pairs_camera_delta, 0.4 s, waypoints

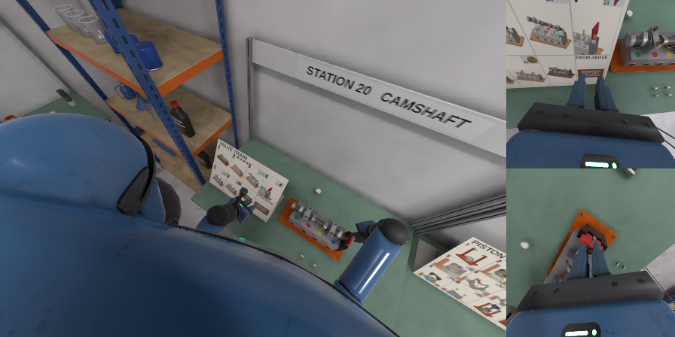R 434 287 701, 9 45 89, 14 88 -46, 12. L -9 164 752, 48 3 88, 67 63 -38, 21. Base. Camera 936, 0 -52 -85

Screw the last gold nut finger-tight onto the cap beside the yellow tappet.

R: position x=-48 y=-44 z=+51 rotation rx=-5.8 ry=-19.3 rz=-25.1 grip=-12 | L: position x=+0 y=+0 z=+0 | base forward=+0 left=+0 turn_left=+0.0
